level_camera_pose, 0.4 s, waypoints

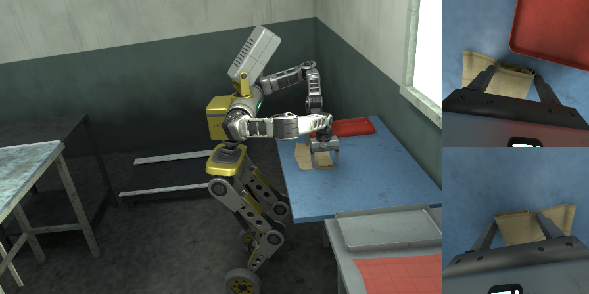R 324 881 1425, 0 100 0, -100 0 5, 86. L 336 881 1632, 0 100 0, 100 0 -5, 85. Base. Camera 897, -7 46 89, 99 15 0
R581720606500600500400500505086 L584720658500600500600500495085 B500500500

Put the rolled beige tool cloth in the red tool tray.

R581721606
